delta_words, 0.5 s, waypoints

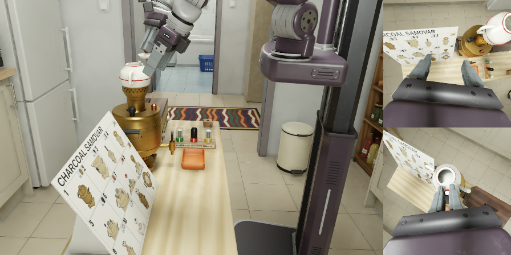R -153 166 1108, -42 84 -34, -63 0 78, 14. L -95 183 858, -48 86 16, 30 -1 95, 74. Base. Camera 608, 1 38 92, 100 -2 0

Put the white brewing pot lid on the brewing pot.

R left 10 down 3 near 8 ccw 1 tipleft 1 close 14 L right 0 B500500500
